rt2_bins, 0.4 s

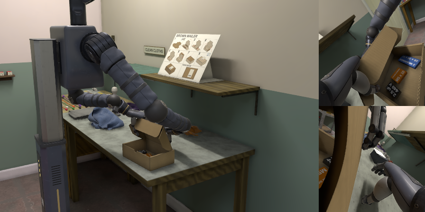R 461 -68 45, 2 34 -94, 3 94 34, 87, tips 15 -4 125, 21 98 125, 4 98 125, -13 98 122, -27 99 105. L 348 -44 124, 24 -16 -96, -80 53 -28, 51, tips 15 -13 125, 20 -82 126, 4 -77 126, -13 -73 122, -27 -75 110. Base. Camera -382 -1458 651, 49 84 -24, 86 -50 0

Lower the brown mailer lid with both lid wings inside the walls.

0 128 128 128 128 128 128 25 128 128 128 128 128 128 128 128 128 128 128 128 128 128 128 122 127 114 136 140 129 58 128 139 127 128 119 128 128 118 128 128 116 128 128 116 127 128 128 128
